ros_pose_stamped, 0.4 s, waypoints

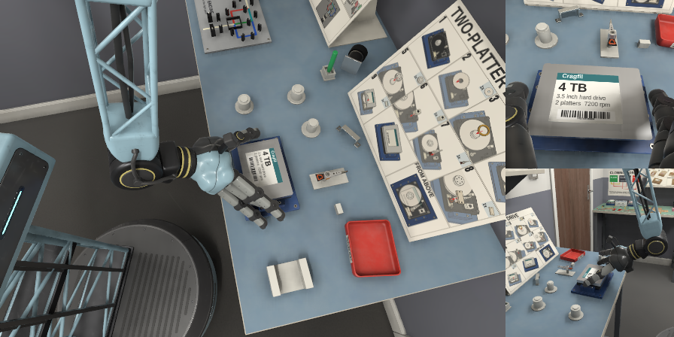R 463 342 63, 77 26 -58, 32 -95 0, 152, tips 0 -93 176, 30 122 159, 0 90 178, -30 122 159. Camera 472 103 658, -4 37 -93, 99 10 -1
pose: {position: {x: 0.4630, y: 0.3424, z: 0.0628}, orientation: {x: -0.878, y: -0.142, z: -0.451, w: 0.073}}
gripper: {position: 0.1523}
thumb: {thumb_x: 0.0000, thumb_y: -0.0926, thumb_z: 0.1759}
index: {index_x: 0.0303, index_y: 0.1221, index_z: 0.1593}
middle: {middle_x: 0.0000, middle_y: 0.0903, middle_z: 0.1782}
ring: {ring_x: -0.0303, ring_y: 0.1221, ring_z: 0.1593}

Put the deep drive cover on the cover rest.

pose: {position: {x: 0.4636, y: 0.3401, z: 0.0545}, orientation: {x: -0.878, y: -0.142, z: -0.451, w: 0.073}}
thumb: {thumb_x: 0.0000, thumb_y: -0.0923, thumb_z: 0.1761}
index: {index_x: 0.0303, index_y: 0.1261, index_z: 0.1554}
middle: {middle_x: 0.0000, middle_y: 0.0901, middle_z: 0.1782}
ring: {ring_x: -0.0303, ring_y: 0.1261, ring_z: 0.1554}
